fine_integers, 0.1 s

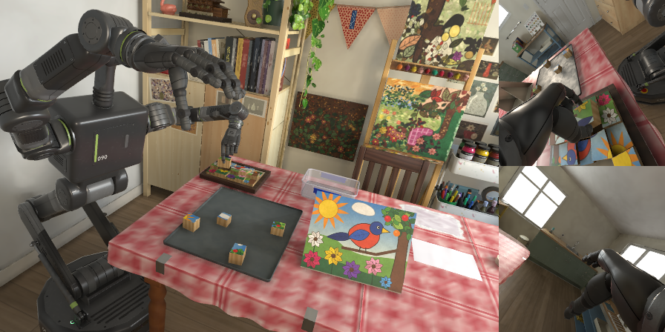R 749 -242 551, 63 8 -77, 76 15 63, 96, tips 15 -12 123, 21 106 124, 4 106 125, -13 107 122, -28 104 102. L 251 469 92, 0 0 -100, -41 91 0, 26, tips 15 -19 124, 15 -74 125, 6 -45 63, -11 -42 56, -22 -42 50. Base. Camera 1106 -657 702, -49 77 -41, 80 58 12
74875,-24203,55117,16566,19882,6766,9600,1499,-1209,12305,2110,10570,12422,397,10636,12531,-1252,10674,12161,-2813,10440,10220,25098,46915,9161,6614,-30698,-13,2559,1493,-1892,12408,1516,-7420,12523,640,-4482,6263,-1053,-4220,5588,-2204,-4201,5043,0,0,0

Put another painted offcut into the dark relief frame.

74875,-24208,55115,16578,19882,6786,9600,1492,-1200,12307,2112,10562,12425,393,10631,12533,-1256,10666,12164,-2816,10434,10224,25397,46988,9129,6479,-30716,-2,1065,1606,-3653,12026,1712,-5660,12120,642,-4484,6255,-1075,-4243,5567,-2164,-4200,5036,2,-5,2
